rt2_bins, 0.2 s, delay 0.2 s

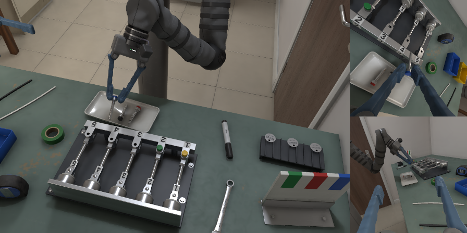R 451 -270 158, 16 98 -8, 99 -16 -2, 124. L 523 114 129, 59 -14 -80, 38 -82 42, 14. Camera 1017 443 738, -61 -19 -77, -34 94 4

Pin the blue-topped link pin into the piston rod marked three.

0 128 128 128 128 128 128 0 149 154 133 106 139 141 239
